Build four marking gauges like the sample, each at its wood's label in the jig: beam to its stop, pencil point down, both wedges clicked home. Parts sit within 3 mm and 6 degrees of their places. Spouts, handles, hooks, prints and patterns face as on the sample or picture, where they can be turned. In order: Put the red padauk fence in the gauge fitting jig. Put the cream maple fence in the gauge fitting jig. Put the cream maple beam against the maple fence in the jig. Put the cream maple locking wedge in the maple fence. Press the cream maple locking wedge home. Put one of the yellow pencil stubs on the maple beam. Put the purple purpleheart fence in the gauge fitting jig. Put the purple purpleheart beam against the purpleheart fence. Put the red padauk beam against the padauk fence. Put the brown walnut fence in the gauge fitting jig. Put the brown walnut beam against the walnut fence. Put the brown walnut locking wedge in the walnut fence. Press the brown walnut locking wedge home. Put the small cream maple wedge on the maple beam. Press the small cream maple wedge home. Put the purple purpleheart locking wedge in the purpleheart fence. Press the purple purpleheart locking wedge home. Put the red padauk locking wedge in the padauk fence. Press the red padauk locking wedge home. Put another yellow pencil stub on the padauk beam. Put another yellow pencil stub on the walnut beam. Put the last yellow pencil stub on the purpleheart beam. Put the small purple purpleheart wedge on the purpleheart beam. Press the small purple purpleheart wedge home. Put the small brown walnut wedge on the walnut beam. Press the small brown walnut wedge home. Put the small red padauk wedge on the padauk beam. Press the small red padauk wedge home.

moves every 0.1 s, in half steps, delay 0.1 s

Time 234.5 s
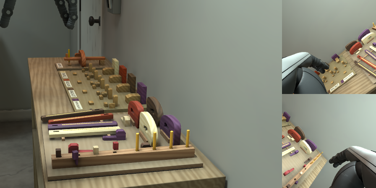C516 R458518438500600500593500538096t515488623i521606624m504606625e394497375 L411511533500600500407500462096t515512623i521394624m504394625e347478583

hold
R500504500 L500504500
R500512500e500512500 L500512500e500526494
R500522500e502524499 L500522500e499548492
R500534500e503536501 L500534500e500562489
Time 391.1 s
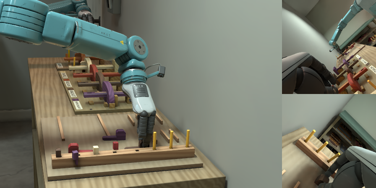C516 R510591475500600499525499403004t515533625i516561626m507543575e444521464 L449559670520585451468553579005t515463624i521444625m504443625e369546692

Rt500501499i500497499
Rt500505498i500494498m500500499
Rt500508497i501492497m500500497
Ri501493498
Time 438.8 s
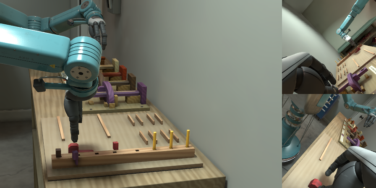C516 R470584465500600502481498598014t515526625i515568625m506543574e410523439 L468559608520585451468553578005t516463625i521444625m504443625e391556675

R499534498
R500530500
R500522500
hold
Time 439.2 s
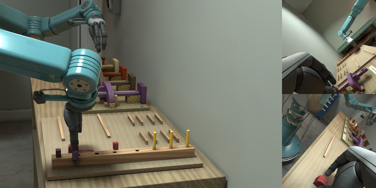C516 R470590465500600502480498598014t515526625i515568625m506543574e411524439 L468559608520585451468553579005t516463625i521444625m504443625e391556675

hold
hold
Rt500506500i500495500
hold
Rt500506500i500495500
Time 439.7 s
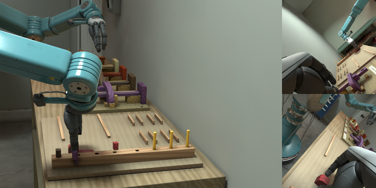C516 R470591465500600502480498598009t515530625i515564626m506543574e411524439 L468559608520585451468553579005t516463625i521444625m504443625e391556675

Rt500505500i500495500
Rt500505500i500495500
Rt500505500i501494500
Rt500503499i500497499
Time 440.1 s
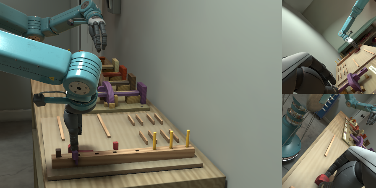C516 R470591465500600502480498598003t515534625i516561626m506543574e411524439 L468559608520585451468553578005t516463625i521444625m504443625e391556675

Rt500507497i501493497m500500498
Rm501500497
Rt500509498i501492498
Rt501509498m500500497
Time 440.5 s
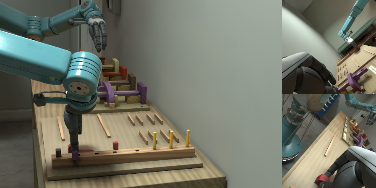C516 R470591465500600502480498598002t515534624i516560625m507543572e411524439 L468559608520585451468553579005t516463625i521444625m504443625e391556675

hold
Rm500500497
R499498503 L499500503
R499486509m500500497 L496500512
R497468519 L491500530
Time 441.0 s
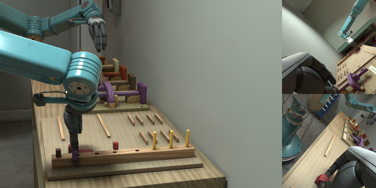C516 R470590466500600502480498598002t515535625i515560626m507544568e411524439 L468559609520585451468553579005t516463625i521444625m504443625e391556676

R492444544m500500497 L483500557
R489430572500498500500 L474500582
R484442598 L467500603
R483464611500498500500 L465502612e449488539
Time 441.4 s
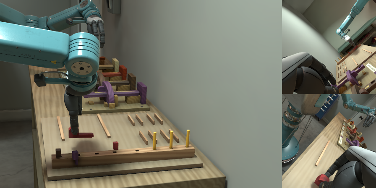C516 R468579477500600502480498598002t515535625i515560626m507544565e409523438 L464559622520585451468553578005t516463625i521444625m504443625e383556681

R481484616 L465500614e450484536
R482496618502498499500 L465500612500500500500e457482531
R482500618 L465500612
R482500618503498501500 L465500612
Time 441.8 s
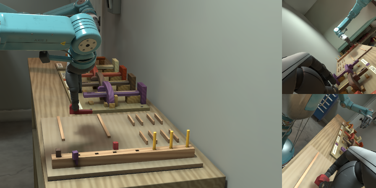C516 R465576501500600501478499598002t515535625i515560626m507544565e415523440 L456559645521585451468553578005t516463625i521444625m504443625e374552688

R480500619501498502500e556504526 L467502607
R480500619500496500500e562502535 L470502595
R482498618e569500545 L479500569
R481502616e568502549 L488500544
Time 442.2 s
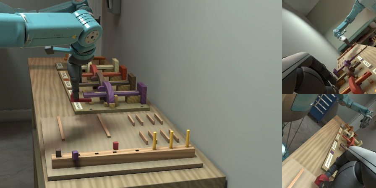C516 R461576525500600501476499597002t515535625i515560626m507544565e428524448 L450559666521584451468554578005t516463625i521444625m504443625e370549691

R483500615503498501500 L495500519
R481500616 L498500505
R482500618
R482500618500498500500e568498584
